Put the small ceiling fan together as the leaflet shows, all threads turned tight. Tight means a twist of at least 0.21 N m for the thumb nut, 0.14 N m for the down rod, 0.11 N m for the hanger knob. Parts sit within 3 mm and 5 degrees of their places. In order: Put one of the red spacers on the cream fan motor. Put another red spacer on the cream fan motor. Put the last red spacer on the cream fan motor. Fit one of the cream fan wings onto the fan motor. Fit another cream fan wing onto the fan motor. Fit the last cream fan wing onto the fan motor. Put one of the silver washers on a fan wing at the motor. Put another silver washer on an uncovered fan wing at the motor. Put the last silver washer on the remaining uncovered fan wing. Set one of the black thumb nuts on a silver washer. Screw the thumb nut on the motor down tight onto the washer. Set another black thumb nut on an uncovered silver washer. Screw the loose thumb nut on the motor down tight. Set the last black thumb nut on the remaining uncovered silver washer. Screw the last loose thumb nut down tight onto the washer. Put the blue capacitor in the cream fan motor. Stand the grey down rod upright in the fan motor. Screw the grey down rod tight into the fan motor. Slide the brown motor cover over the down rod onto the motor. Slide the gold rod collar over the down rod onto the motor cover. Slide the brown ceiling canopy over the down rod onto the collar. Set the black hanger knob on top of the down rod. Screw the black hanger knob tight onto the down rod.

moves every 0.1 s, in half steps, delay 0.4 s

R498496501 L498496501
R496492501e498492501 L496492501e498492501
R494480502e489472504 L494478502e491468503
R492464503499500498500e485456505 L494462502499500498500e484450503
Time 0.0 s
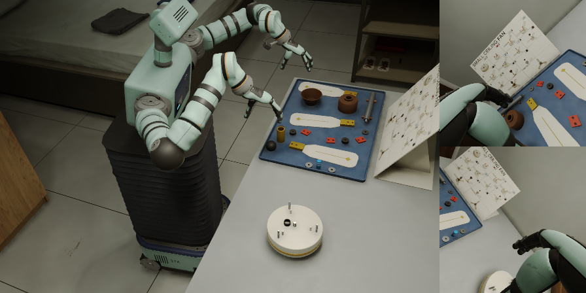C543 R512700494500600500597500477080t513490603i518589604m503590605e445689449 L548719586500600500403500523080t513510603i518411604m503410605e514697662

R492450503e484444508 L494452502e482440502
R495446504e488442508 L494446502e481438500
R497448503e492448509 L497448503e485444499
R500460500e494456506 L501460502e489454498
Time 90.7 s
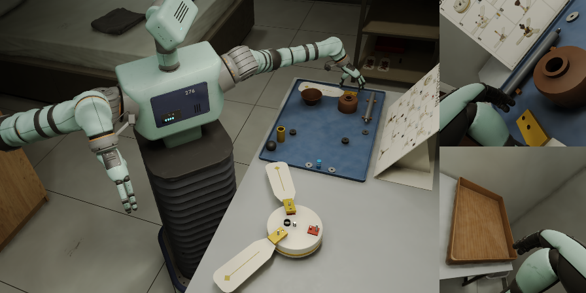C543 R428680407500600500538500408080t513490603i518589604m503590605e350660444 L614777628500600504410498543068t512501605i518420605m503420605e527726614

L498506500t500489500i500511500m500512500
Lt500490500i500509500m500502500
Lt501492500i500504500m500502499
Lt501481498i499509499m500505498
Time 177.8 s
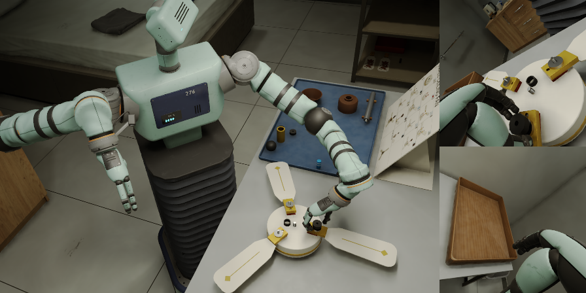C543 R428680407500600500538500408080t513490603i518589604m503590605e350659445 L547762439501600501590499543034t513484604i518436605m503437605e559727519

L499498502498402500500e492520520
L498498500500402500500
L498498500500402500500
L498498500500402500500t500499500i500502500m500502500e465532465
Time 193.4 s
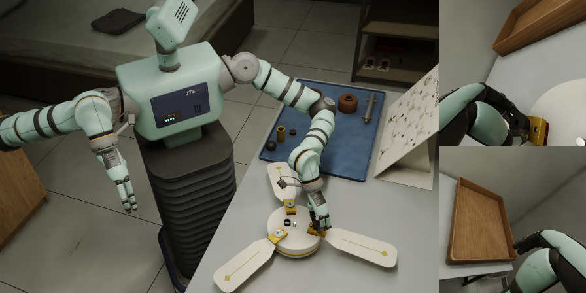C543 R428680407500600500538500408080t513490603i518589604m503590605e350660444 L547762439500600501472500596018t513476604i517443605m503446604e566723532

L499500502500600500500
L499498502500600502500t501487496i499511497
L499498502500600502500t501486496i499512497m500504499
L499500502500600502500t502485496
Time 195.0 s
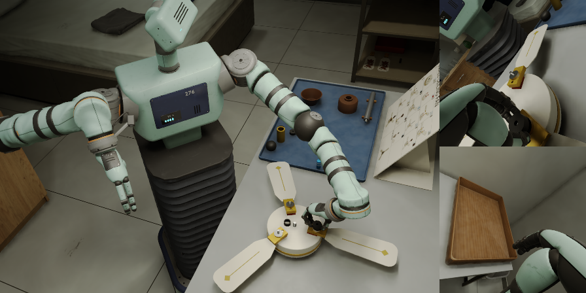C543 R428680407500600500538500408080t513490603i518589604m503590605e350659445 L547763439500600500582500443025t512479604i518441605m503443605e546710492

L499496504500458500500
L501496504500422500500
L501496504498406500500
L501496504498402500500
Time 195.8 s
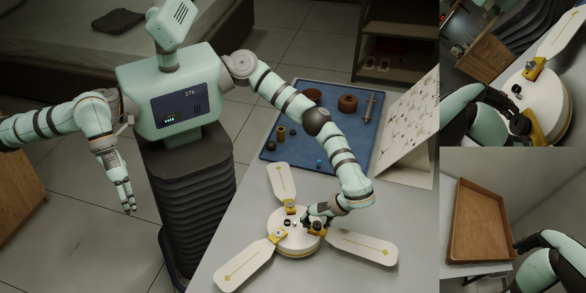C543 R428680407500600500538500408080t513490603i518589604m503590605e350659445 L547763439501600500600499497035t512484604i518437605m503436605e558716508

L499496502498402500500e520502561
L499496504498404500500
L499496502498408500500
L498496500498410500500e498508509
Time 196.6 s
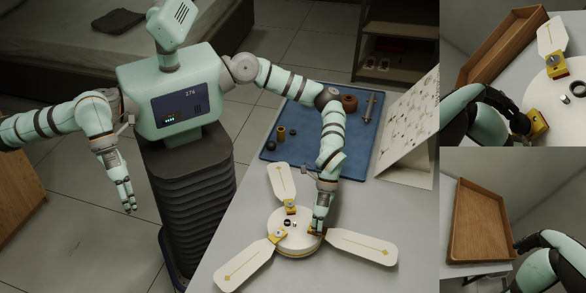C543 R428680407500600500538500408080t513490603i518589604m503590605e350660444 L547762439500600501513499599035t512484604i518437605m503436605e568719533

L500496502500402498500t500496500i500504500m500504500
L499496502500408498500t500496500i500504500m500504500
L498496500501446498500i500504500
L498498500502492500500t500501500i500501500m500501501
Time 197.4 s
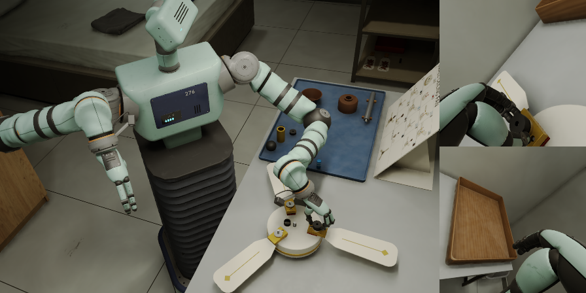C543 R428680407500600500538500408080t513490603i518589604m503590605e350660444 L547762438500600500411500546023t512479604i518443605m503443605e557728518

L500498502500608500500t501478492i499516494m501506498
L500498502500606502500t501479493
L502498501499604502500i500517495
L502498501499604502500i500516495
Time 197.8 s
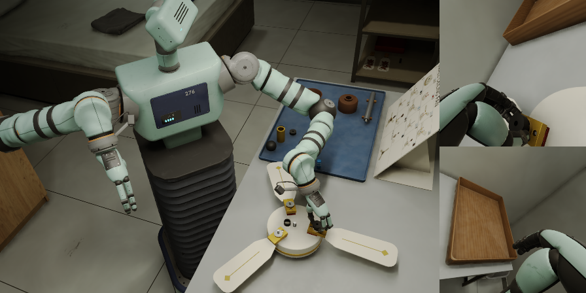C543 R428680407500600500538500408080t513490603i518589604m503590605e350660445 L547763439500600501456499590019t513476604i518443605m503445604e566722530

L502498501500606500500t502480493e486508456
L500498500500610500500t501482494i499515495m500505499
L500498500500612502500t501483495i498514496m500504499
L500498502500612502500t501484495
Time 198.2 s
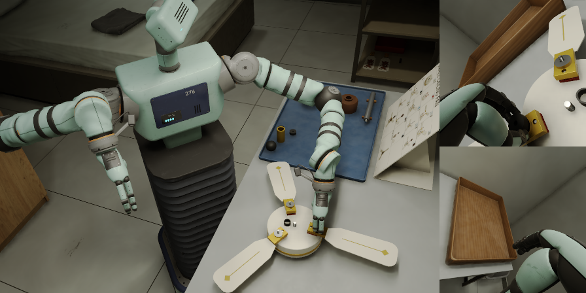C543 R428680407500600500538500408080t513490603i518589604m503590605e350660444 L547763439500600501533499594019t513476604i518444605m504445604e568717531

L499498502500610502500t501485496
L499500502500610500500t501489497i500510497m500503499
L499498502500612500500t500496499i500503499m500501500
L499498502500604500500t500500499i500499500m500499500
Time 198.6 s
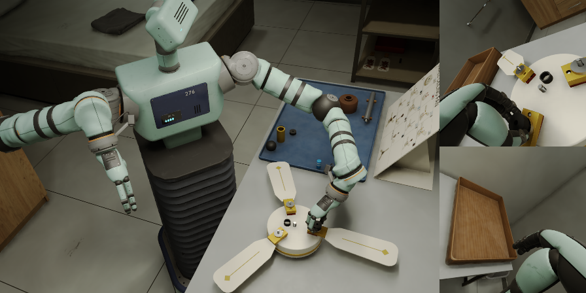C543 R428680407500600500538500408080t513490603i518589604m503590605e350660444 L547763439500600501592499540019t513476604i518443605m504444605e562717515

L499498502500564500500t500501500i500498500m500498500
L499498504500524498500t500501500i500498500m500498500
Lt500502500i500498500m500497500
L501496504500500500500t500506500i500495500m500494500
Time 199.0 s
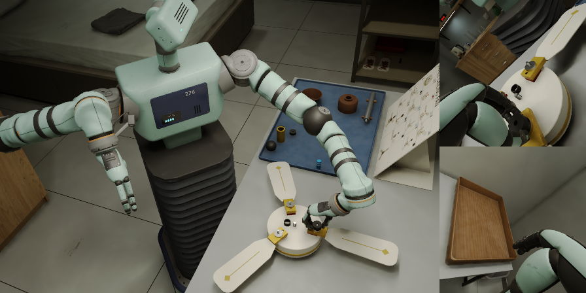C543 R428680407500600500538500408080t513490603i518589604m503590605e350660444 L547763439499600500591500460021t513477604i518443605m503444605e548711494

Lt500506500i500496500
Li500498500
L497498503500494500500
L497498505500458500500
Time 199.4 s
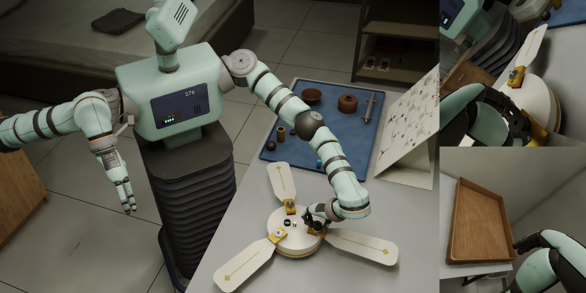C543 R428680407500600500538500408080t513490603i518589604m503590605e350660445 L547763439500600500582500443026t513479604i518440605m503441605e546710492

L499496504500418500500
L501494504498402500500
L501494506498398500500
L501496504498398500500
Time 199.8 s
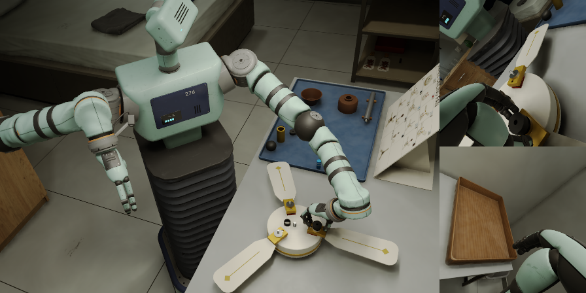C543 R428680407500600500538500408080t513490603i518589604m503590605e350660445 L547763438500600500586500448035t513484604i518437605m503437605e549711495

L500496502498398500500
L498496500499398502500
L498496500499398502500
L499496502498400500500
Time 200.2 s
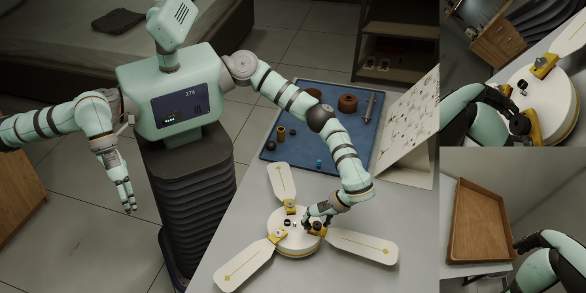C543 R428680407500600500538500408080t513490603i518589604m503590605e350660445 L547763439501600501598499519035t513484604i518437605m503437605e561717514

L499496502498402500500
L499496502498406500500
L499498502498408500500t500498500i500503500m500502500
L498496500498406500500t500496500i500505500m500504500
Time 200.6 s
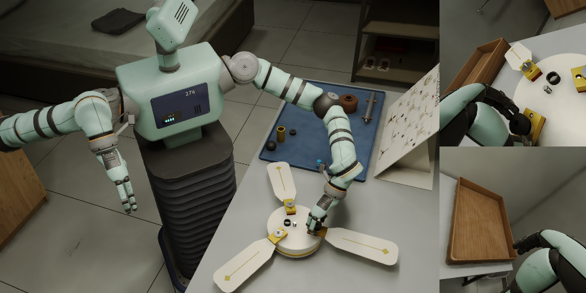C543 R428680407500600500538500408080t513490603i518589604m503590605e350660445 L547763439501600501557498582035t513484604i518437605m503437605e568717530

L498496500498402500500i500505500
L498496500500400500500t500496500i500505500m500504500
L500496500500406498500t500497500i500504500m500504500
L500496500500442498500t500497501i500501500m500504501
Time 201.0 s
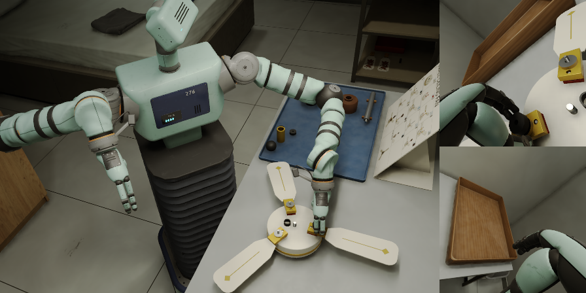C543 R428680407500600500538500408080t513490603i518589604m503590605e350660444 L547763439500600501490499599033t513484604i518438605m503438605e568717532

L499498502500490498500t500501501i500501500m500501501
L499498504502542500500t500493498i500506498m500501499
L501500504502582500500t501488496i499510497m500502498
L501500504500596500500t501487496i499510497m500503498
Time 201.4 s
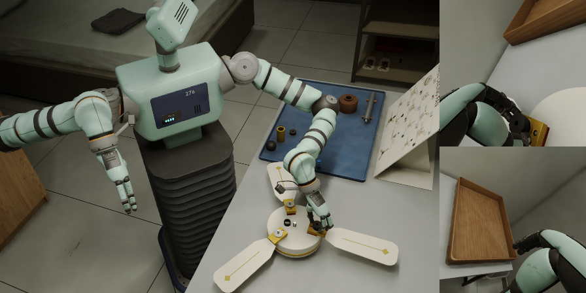C543 R428680407500600500538500408080t513490603i518589604m503590605e350660444 L547762439500600499429500570024t513480604i518443606m503443605e563722523

L501498504500598500500t500486496i499511497m500504499
L502498501500596500500t500484495i500513496
L502498501498594500500t500482494i500515495m501505498e504488501
L502498501499594502500t500481493i500515495
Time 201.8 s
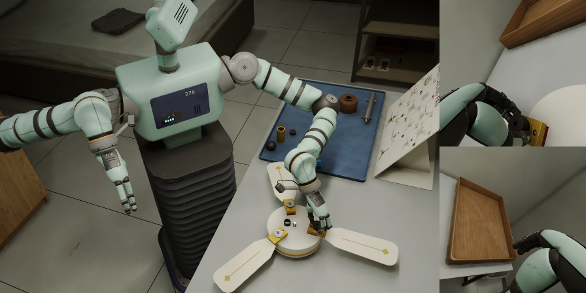C543 R428680407500600500538500408080t513490603i518589604m503590605e350660445 L547763439500600501460499592021t514477604i518444605m503444604e567718530

L502498501500596502500t500479493i499517495m501507498
L502498500500600500500m500507498
L500498500500602500500
L500498500500602502500t500481494i499515495m500506498
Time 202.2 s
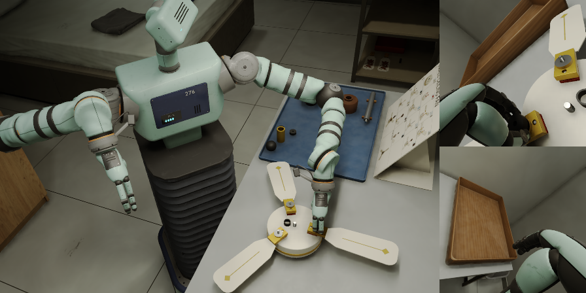C543 R428680407500600500538500408080t513490603i518589604m503590605e350660444 L547763439501600501530499595019t514477604i518445605m503444604e569715531

L500498500500600502500t500484496i499512496m500504499
L500498500500602500500t499487496i499511496
L500498500500602500500t499491498i499508498m500502500
L498498500500602500500t500497499i500503499m500501499
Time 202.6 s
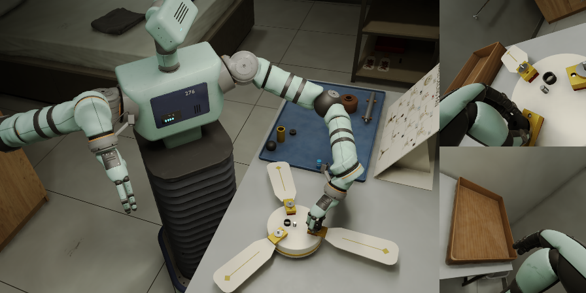C543 R428680407500600500538500408080t513490603i518589604m503590605e350660444 L547763439501600501587499549019t514477604i518445605m503445604e564716518

L498498500500596500500t500501500i501500500m500500499
L498498500500560500500i500499500m500499500
Lt499501500i500499500m500498500
Lt499502500i500498500m500497501
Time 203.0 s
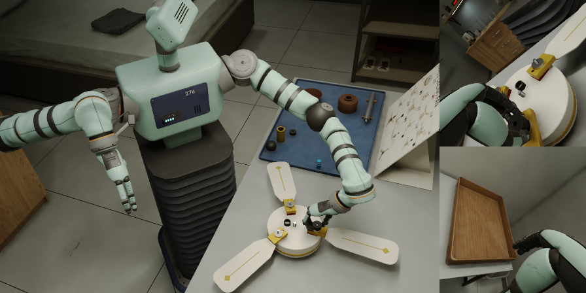C543 R428680407500600500538500408080t513490603i518589604m503590605e350660444 L547763439500600500597500476020t514477604i519445605m503444605e552711498

Lt499505500i500493500m500494500
Lt499506500i499492500
Lt499504500i499495500m500496500
hold
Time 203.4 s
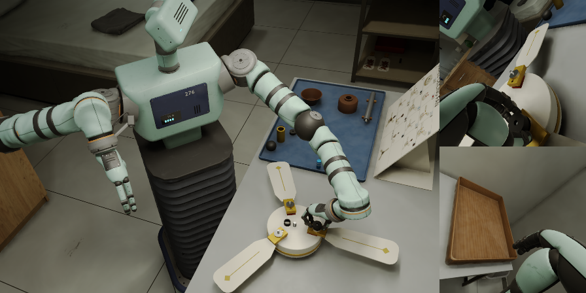C543 R428680407500600500538500408080t513490603i518589604m503590605e350660445 L547763438500600500583500444024t514480604i519443606m503443604e546709492

L499496502500484500500i499501499
L499496504500444500500
L501496506500410500500i500501500
L501494506498396500500
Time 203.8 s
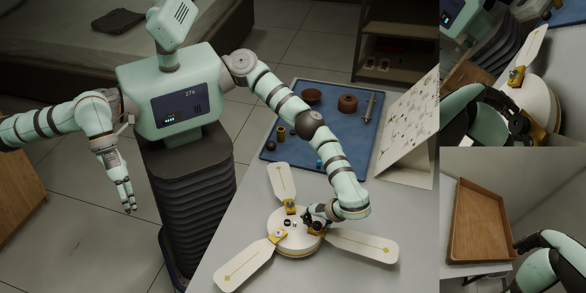C543 R428680407500600500538500408080t513490603i518589604m503590605e350660445 L547763438500600500582500443035t513485604i518436606m503438605e546709492

L501494504498394500500t500496500i500503500m500504500
L500496502498394500500t500495500i500505500
L500496500498394500500i500505500m500504500
L498496500498394500500t500496500i500504500m500504500
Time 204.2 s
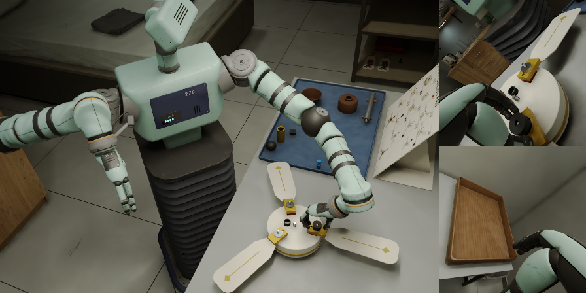C543 R428680407500600500538500408080t513490603i518589604m503590605e350660445 L547763438501600501599499488035t513485604i518437605m503437605e558714506

L499496502497412503500t500497500i500499500m500504500
L499494502497454503500t500497500
L499496502499506502500t500499500i500502500m500499500
L499500502500558500500t500492498i500508498m500501499
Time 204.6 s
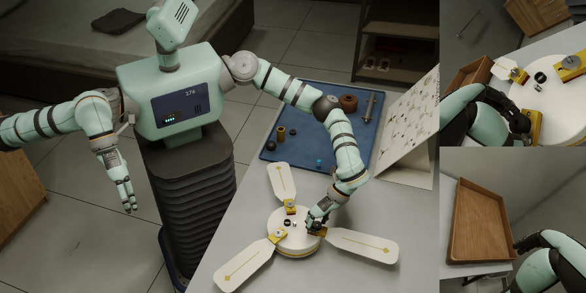C543 R428680407500600500538500408080t513490603i518589604m503590605e350660445 L547763439501600501577498563027t513481604i518441605m503441605e567716525

L498500500500592500500t501486496i499512497m500504498
L498498500500602500500t501484496i499512497m500505499
L497498503500604500500t501484495i499513497m500505499
L499498502500604500500t501483494i500514496
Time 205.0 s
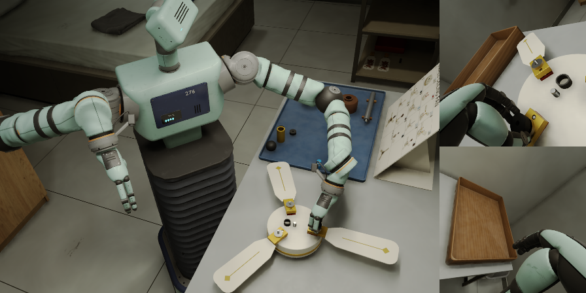C543 R428680407500600500538500408080t513490603i518589604m503590605e350660444 L547762439500600500564500577023t513479604i518441605m503443605e567716526

L499500502500604498500t500490497i500508498m500502499
L497500503501606498500t500498500i500501500m500500499
L499500502501590498500t500501500i500499500m500499500
L499498502501548498500t500501500i500498500m500498500
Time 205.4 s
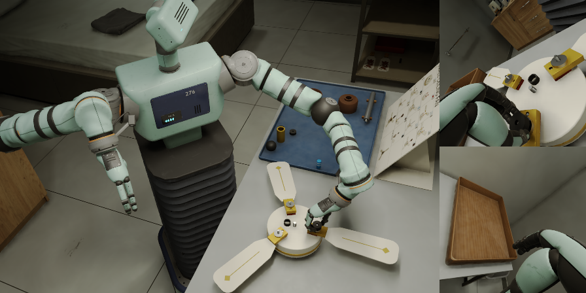C543 R428680407500600500538500408080t513490603i518589604m503590605e350660445 L547763439499600500599501510019t513476604i517443605m503446604e558714507

L499498504t499502500i500498500m500497501
L501498506t499502500i500497500m500496500
L501498506500500498500t499504500i500496500m500496500
Lm500496500
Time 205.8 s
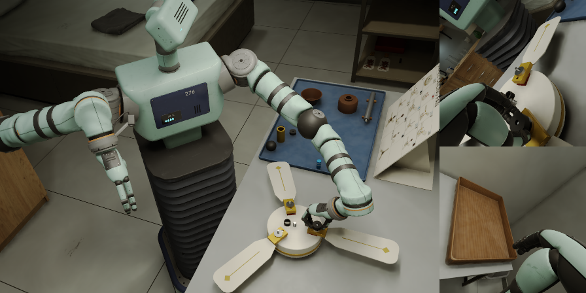C543 R428680407500600500538500408080t513490603i518589604m503590605e350660445 L547763438499600500583501445022t514478604i517442605m503445604e546709491

Lt500503500i500499500m500496501
L499494502500484500500t500502500
L499492502500448500500m501498501
L499492504500418500500t500502500
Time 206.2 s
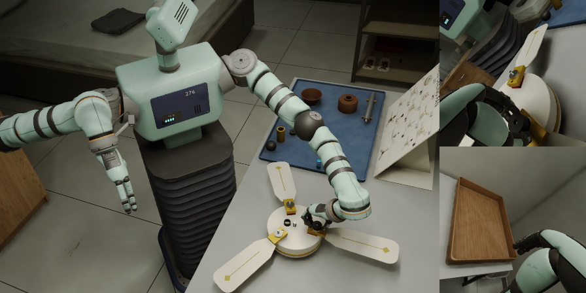C543 R428680407500600500538500408080t513490603i518589604m503590605e350660445 L547763438500600500582500443029t513481604i517438605m503441604e546709491

L501494506498406500500i500499500
L501496506498404500500
L501496504498404500500e549514585
L500496502499404502500
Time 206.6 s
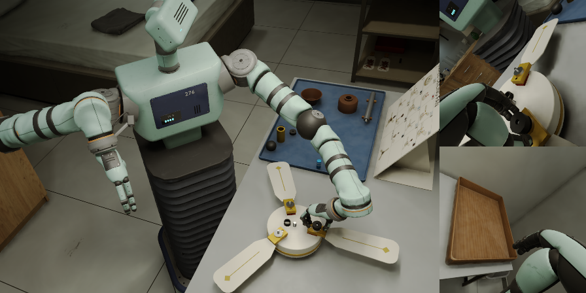C543 R428680406500600500538500408080t513490603i518589604m503590605e350660445 L547762438500600501594500466033t513483604i517438605m503437605e553712499

L498498500499404502500
L498498500498404500500
L499496502498406500500
L499496502499408502500t500496501i500505500m500505500
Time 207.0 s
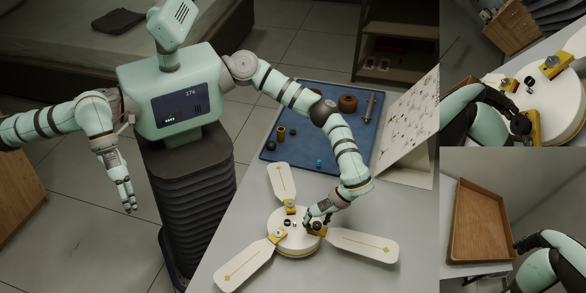C543 R428680407500600500538500408080t513490603i518589604m503590605e350660445 L547762439501600500593499536035t513484604i517437605m504437605e564715519

L499496502499412502500t500491501i500510500
L499496502498416500500t500490500i500506500m500505500
L498498500500416500500t500494500i500506500m500506500e493518496
L498496500498428500500t500500499i500501500m500505500
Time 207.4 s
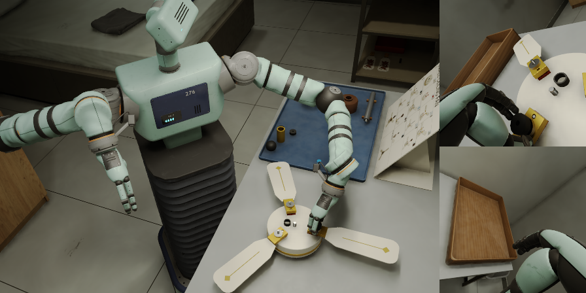C543 R428680407500600500538500408080t513490603i518589604m503590605e350660445 L547762439501600501546499589035t513484604i517437605m504437605e570712531

L502496500498462499500t502491498i500507498m500502499
L502498501500492500500t503480494i499512496m500504498
Lt504471489i499518493m500507496
hold
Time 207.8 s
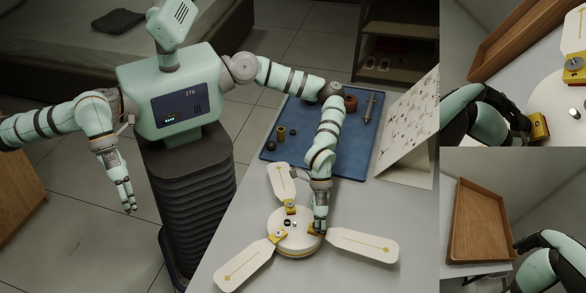C543 R428680407500600500538500408080t513490603i518589604m503590605e350660444 L547762439500600501485499599023t512479605i518443606m504444606e569714531

Lt503472489i499518494m500508497
hold
L502500501t503473489
L502502501500502500500t503474490i499517494
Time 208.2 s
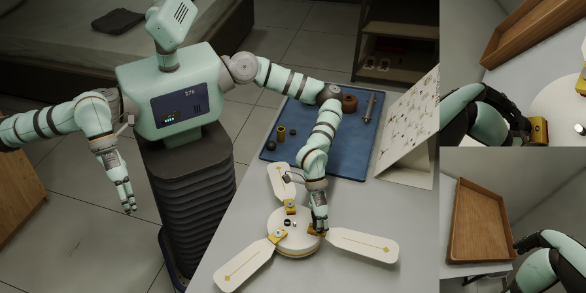C543 R428680407500600500538500408080t513490603i518589604m503590605e350660444 L547762439500600500476500597019t513477604i518445605m504445605e569714531

L502502501500506500500t502476491i499515494m500507497
L502504501500518500500t502478492i499514495m500506498
L502504501502536500500t502479493
L502504501502550500500m501505498
L502502501500556500500
